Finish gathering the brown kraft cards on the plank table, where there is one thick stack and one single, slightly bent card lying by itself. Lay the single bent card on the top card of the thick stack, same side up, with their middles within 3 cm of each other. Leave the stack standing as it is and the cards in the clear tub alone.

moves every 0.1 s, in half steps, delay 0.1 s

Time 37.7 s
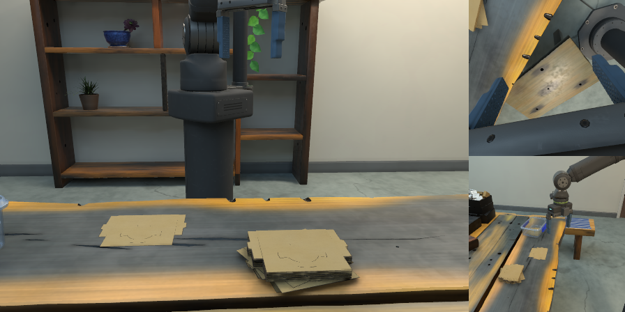C516 R508501416500600500424500566110

hold
R490506490500504500500
R474514478500512500500
R454526461500520500500
R440534447500526500500
R431542441500528500500
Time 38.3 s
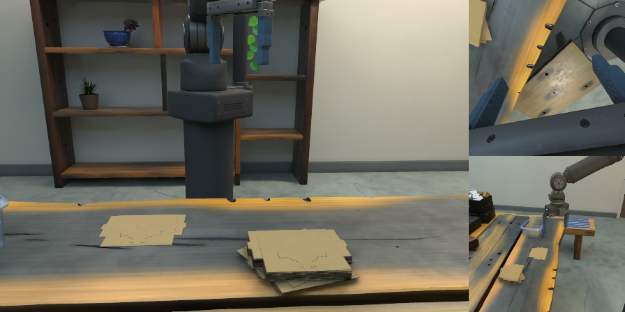C516 R499506408500600500434500575110

R431544441500530500500
R430548440500530500500
R434552441499530501500
R436558443499530501500
R440562447499530501500
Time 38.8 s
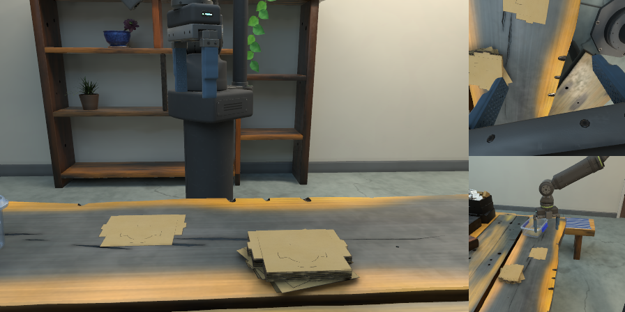C516 R480521391500600500458500591110

R441570451500530500500
R449574455500530500500
R454582461499530501500
R464586468497530500500
R473588476497526500500
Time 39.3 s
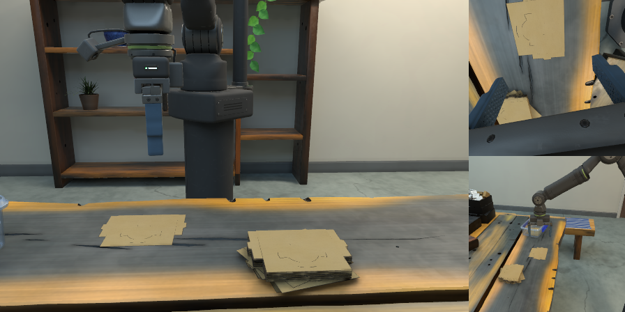C516 R469542381500600500485500599110

R483578483499520501500
R489566492500514500500
R494548497
R499532499
R501520499499500501500
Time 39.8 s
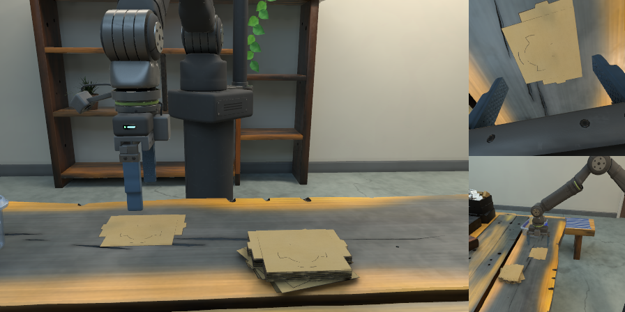C516 R466555379500600500493500600110

R500510500
R500504500
hold
hold
R500502500
R497516500
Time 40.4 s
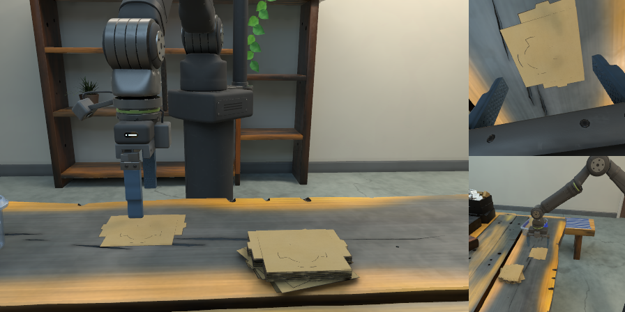C516 R466557379500600500493500600110

R494532500
R494540500
R494538500
R497536500
R500530500
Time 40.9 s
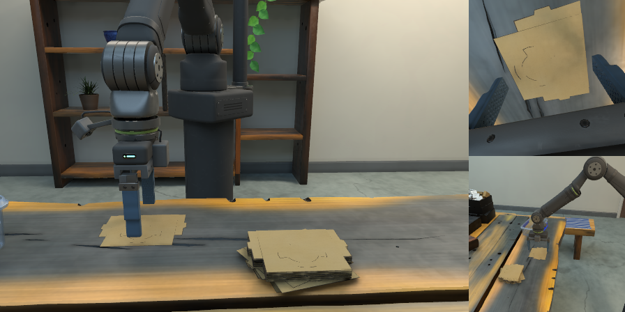C516 R465566379500600500493500600110

R500524500
R500518500
R500510500
hold
R500504500500500500495
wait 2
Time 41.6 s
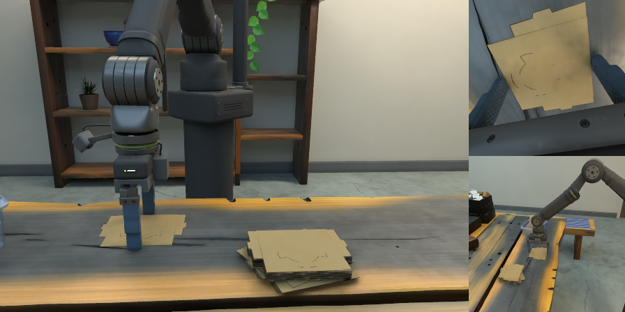C516 R465569379500600500493500600110

hold
hold
R501504501500500500497
R501502501
R500494500
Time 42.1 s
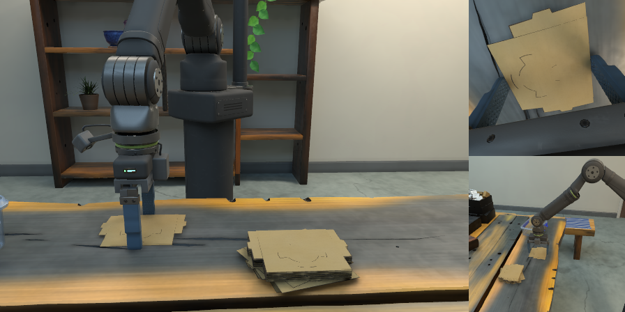C516 R465569379500600500493500600106

R500482500
R500464500
R500454500
R500454500
R500462500
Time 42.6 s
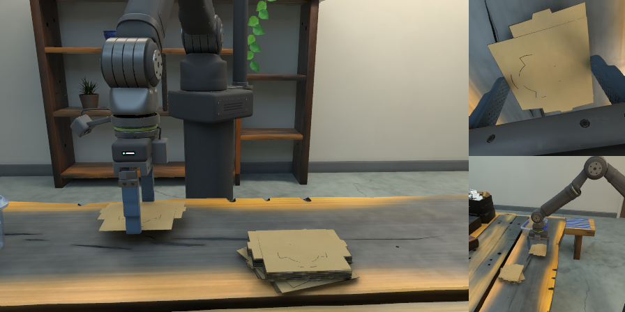C516 R465560379500600500493500600106

R500478500
hold
R500500500
hold
R504498499
R524494490
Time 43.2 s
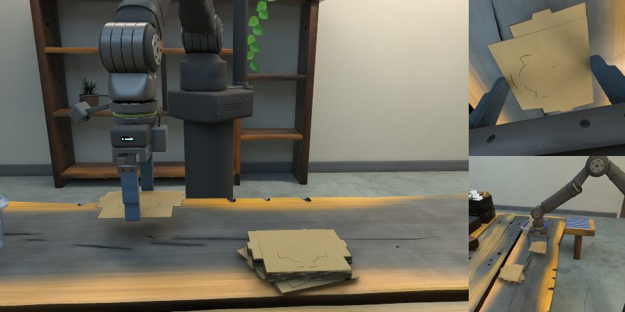C516 R466558379500600500493500600106

R551490480
R579488468
R597488464
R608490458
R608492458
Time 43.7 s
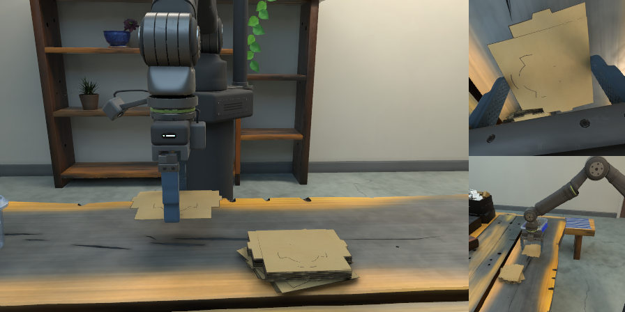C516 R486555371500600500493500600106

R610496456
R607500459
R607508459
R604514459
R589524464
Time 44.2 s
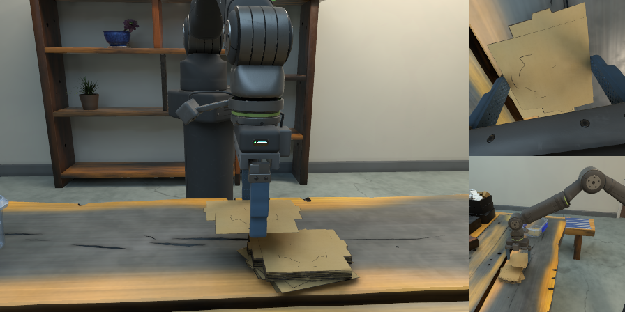C516 R514556361500600500493500600106

R569532472
R544536484
R521532493
R506522497
R501514499
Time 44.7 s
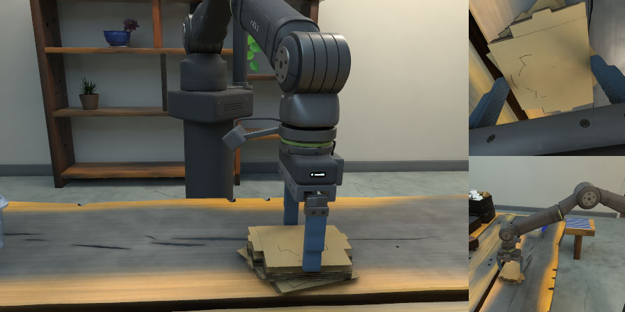C516 R525563357500600500493500600106

hold
hold
R500502500500500500504
hold
R500498500
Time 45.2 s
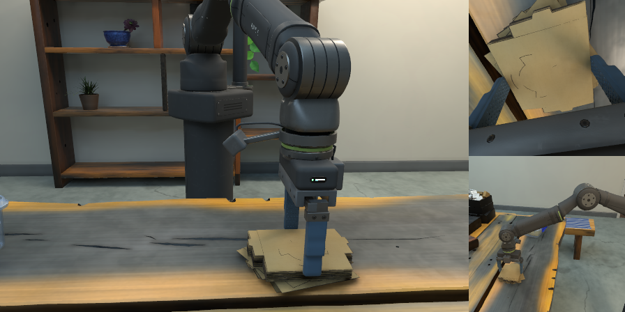C516 R525564357500600500493500600110

R500486500
R500464500
R500438500
R500418500
R500408500
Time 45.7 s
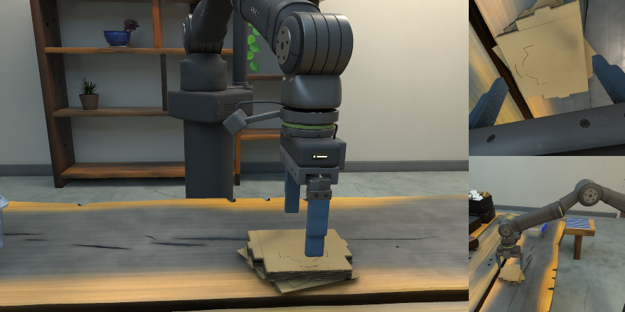C516 R525552356500600500493500600110

R499416501
R500434500
R500458500
R500482500
hold
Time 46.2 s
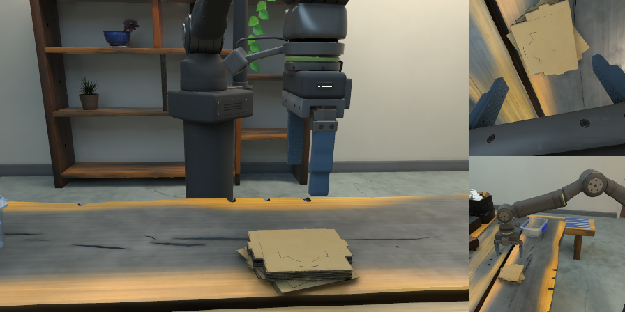C516 R525538357500600500493500600110

hold
hold
hold
hold
hold
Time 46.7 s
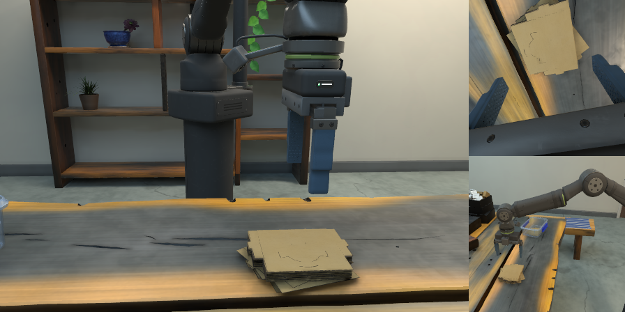C516 R525538357500600500493500600110

hold
hold
hold
hold
hold
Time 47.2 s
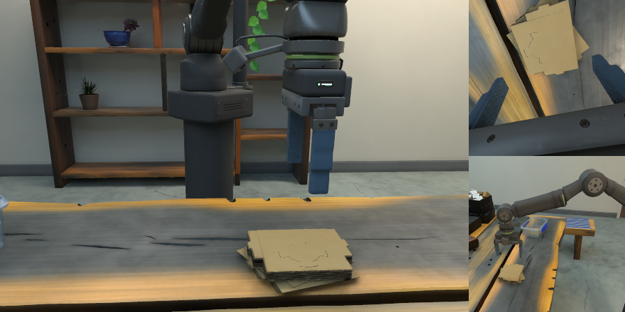C516 R525538357500600500493500600110

done
